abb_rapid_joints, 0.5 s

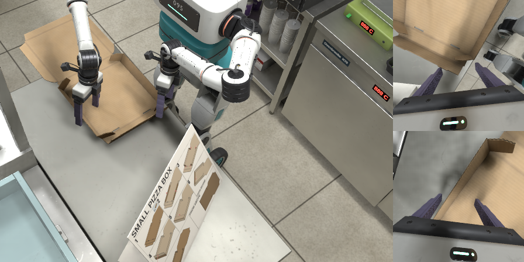R joints 99 13 -113 78 -85 65 133, 552 -35 895, 17 6 -98, -92 -35 -18, 103. L joints 110 35 -112 136 85 -79 36, 329 145 934, 17 10 -98, -87 -45 -19, 104. Torso joints 374. Base. Camera 1093 879 2417, -44 -32 -84, -71 70 10
T_ROB_R: MoveAbsJ [98.6,12.7,-112.6,77.5,-84.5,64.5,133.5], vmax, fine, tool0;
T_ROB_R: g_MoveTo 103.3;
T_ROB_L: MoveAbsJ [109.6,35.2,-111.8,135.6,85.4,-78.6,36.1], vmax, fine, tool0;
T_ROB_L: g_MoveTo 104.0;
Set_torso [374.1];
Set_base [0.0,0.0,0.0];

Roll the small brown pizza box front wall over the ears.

T_ROB_R: MoveAbsJ [96.4,13.9,-111.4,79.5,-85.5,60.9,117.7], vmax, fine, tool0;
T_ROB_R: g_MoveTo 103.8;
T_ROB_L: MoveAbsJ [108.3,22.4,-111.6,133.0,79.5,-81.9,48.4], vmax, fine, tool0;
T_ROB_L: g_MoveTo 103.4;
Set_torso [373.2];
